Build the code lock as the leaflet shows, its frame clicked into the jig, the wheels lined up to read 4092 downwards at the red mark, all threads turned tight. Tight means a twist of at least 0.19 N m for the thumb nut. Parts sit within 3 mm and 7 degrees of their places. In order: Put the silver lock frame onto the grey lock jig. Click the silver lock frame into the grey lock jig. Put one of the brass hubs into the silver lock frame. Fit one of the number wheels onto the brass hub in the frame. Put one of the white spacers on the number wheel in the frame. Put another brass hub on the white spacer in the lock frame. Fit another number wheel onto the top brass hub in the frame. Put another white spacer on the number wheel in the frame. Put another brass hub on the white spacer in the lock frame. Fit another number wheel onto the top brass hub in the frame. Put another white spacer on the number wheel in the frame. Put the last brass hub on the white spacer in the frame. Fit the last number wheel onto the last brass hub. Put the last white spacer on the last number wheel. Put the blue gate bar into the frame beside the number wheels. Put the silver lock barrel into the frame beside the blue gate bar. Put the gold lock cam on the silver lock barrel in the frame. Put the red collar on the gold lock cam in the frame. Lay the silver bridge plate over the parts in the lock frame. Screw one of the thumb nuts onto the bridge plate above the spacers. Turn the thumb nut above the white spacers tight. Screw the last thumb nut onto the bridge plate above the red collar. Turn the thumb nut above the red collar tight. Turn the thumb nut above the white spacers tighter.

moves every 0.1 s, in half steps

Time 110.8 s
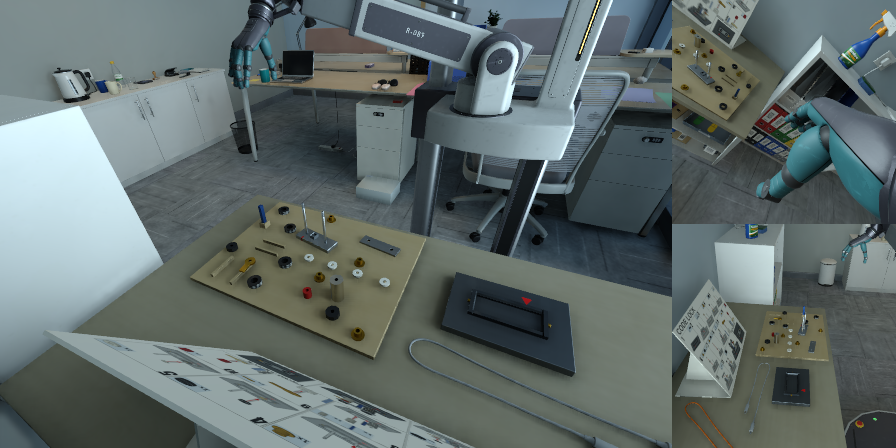C536 R446541469501600500449500414093t515490622i521603619m504605623r487605619l472601598e480498490

R500500498
Rm500499500
Ri498500500m500485501r500493502l500498501
Ri496500500m500461494r500464501l501481507
Ri495500500m501442477r501441485l504457503
Rm502447465r503437465l509439482
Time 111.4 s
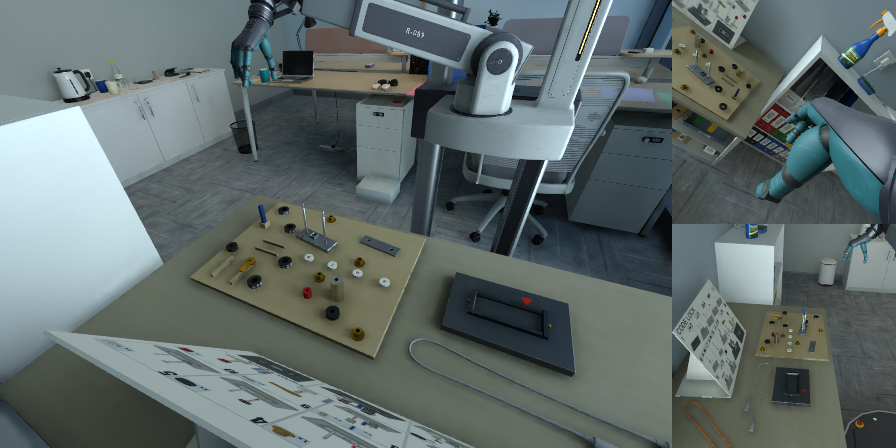C536 R446541469501600500449500414075t515490622i517603619m505558612r487560616l473573605e480498490

Rm502468470r505459461l509450468
Ri499500500r503483470l507472469
Rm501497493r501497490
Rr500499497l502498494
R491496493500502504500r500499497l501499497
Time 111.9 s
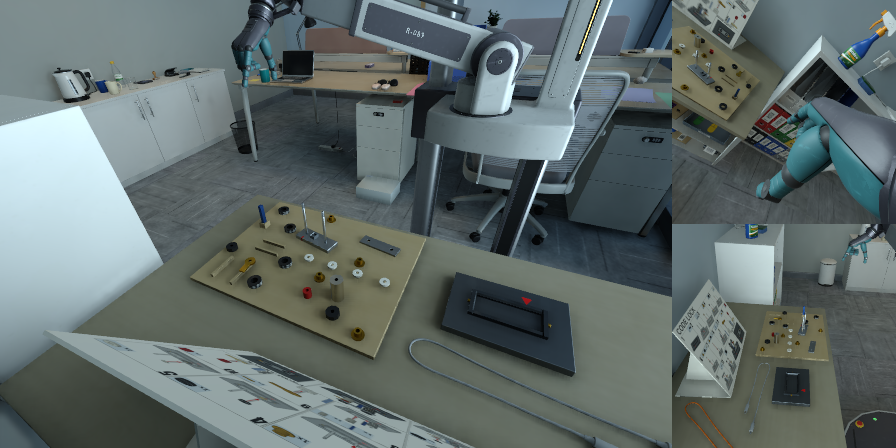C536 R446541469500600500448500414065t515490622i516603619m506537587r491532582l482533572e480498490

R477492488499508510500r500499496
R456484481497514518500l500500499
R440478475496518526500
R440480475496518526500
R454486479496516520500
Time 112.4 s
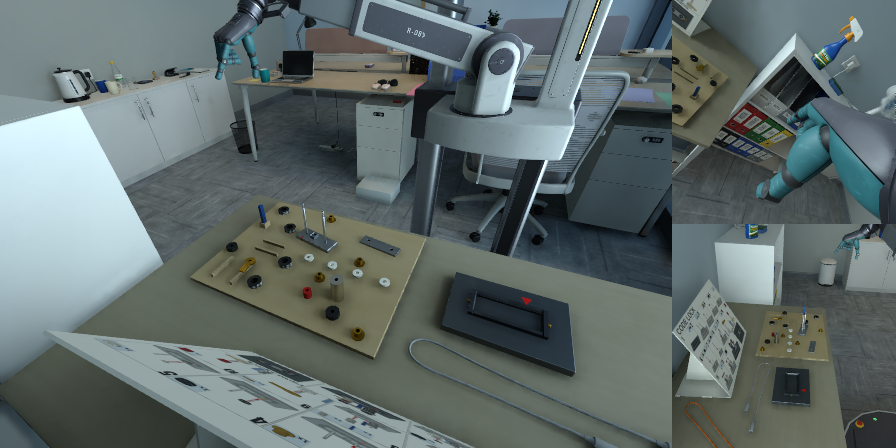C536 R432537464482598498438487422065t515490622i516603619m506537587r491531579l482532570e479497485

R473490486497510514500
R489496493
hold
hold
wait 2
R500500496
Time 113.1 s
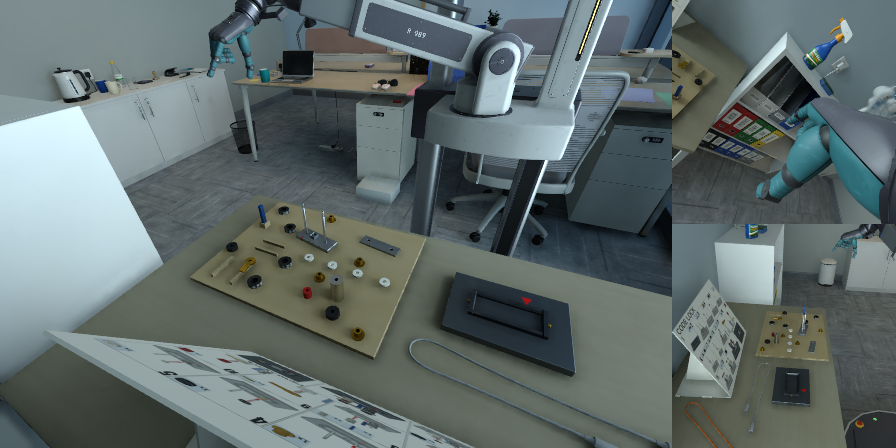C536 R429536463478597498437484424065t515490622i516603619m506537587r491531579l482532570e479498484

R500500494
hold
hold
hold
R500494498
R500480498e500480502
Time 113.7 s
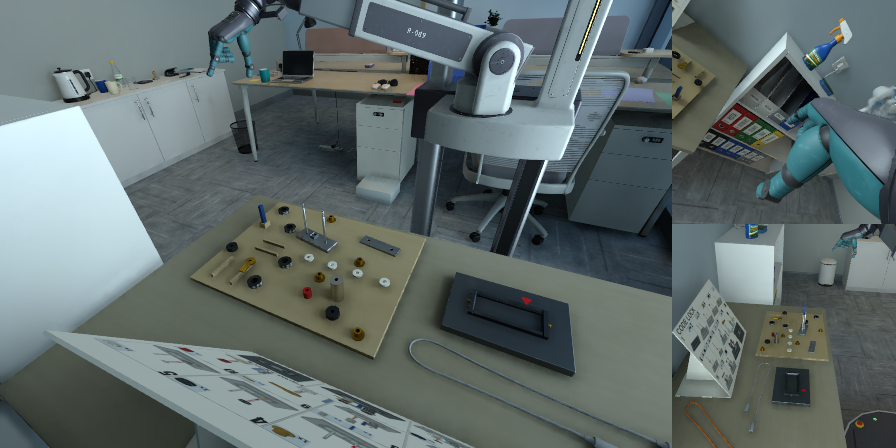C536 R429535462478597498437484424065t515490622i516603619m506537587r491531579l482532570e479497484

R500464498e500464500
R500454496e500454500
R500450496e500450500
R500452498e500452502
R500464498e500462502
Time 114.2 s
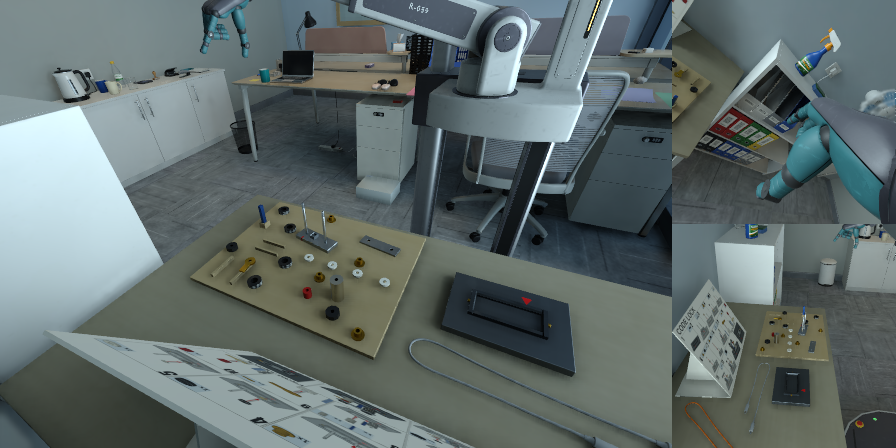C536 R429523462478597498437484424065t515490622i516603619m506537587r491531579l482532570e479485484

R500480498
R500492496
hold
hold
hold
B499500501
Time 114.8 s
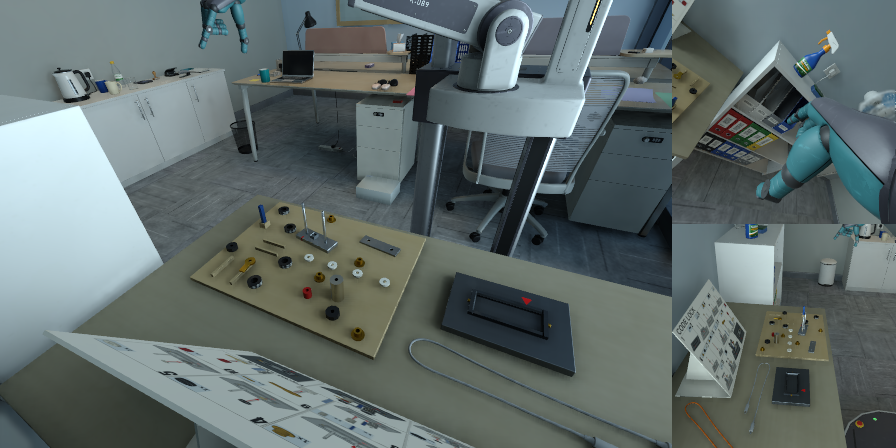C536 R429521462478597498437484424065t515490622i516603619m506537587r491531579l482532570e479483483

B492496505
B479489512
B468484518
B465482520
B470485518
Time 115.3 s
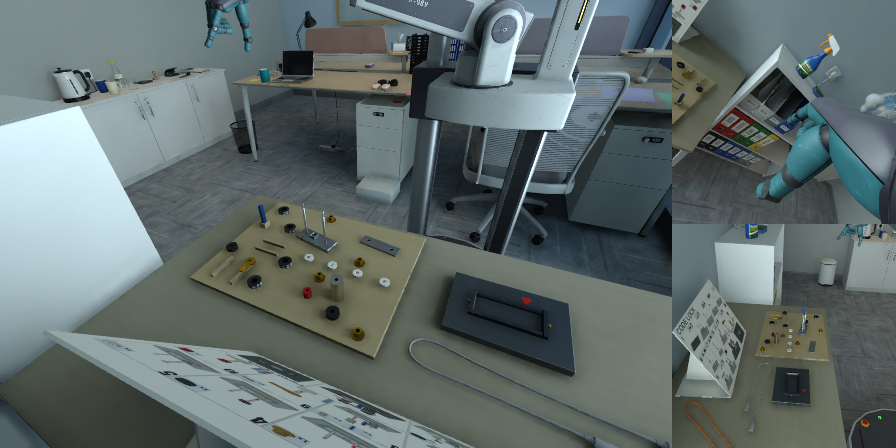C536 R431520468478597497440484421065t515490622i516603619m506537587r491531579l482532570e480482491

B482491511
hold
hold
hold
hold
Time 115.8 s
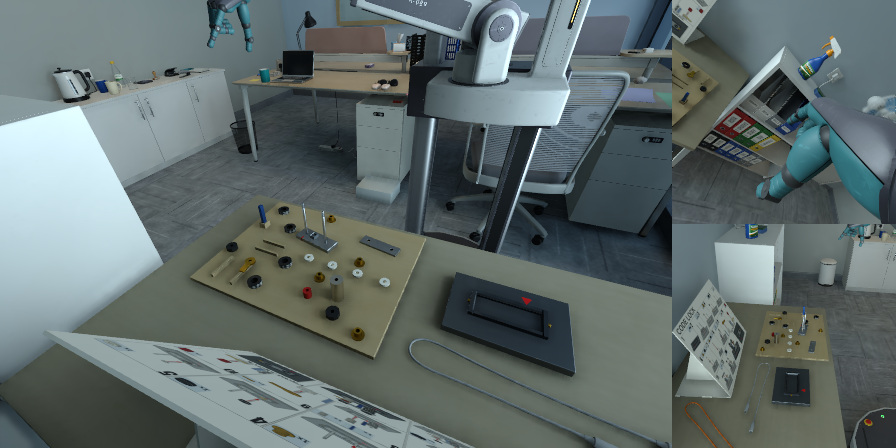C536 R432521468478597497442484420065t515490622i516603619m506537587r491531579l482532570e480483493

hold
hold
hold
R503492492500504500500t500502500i500499500
R511490481500508498500t500505500i500496501
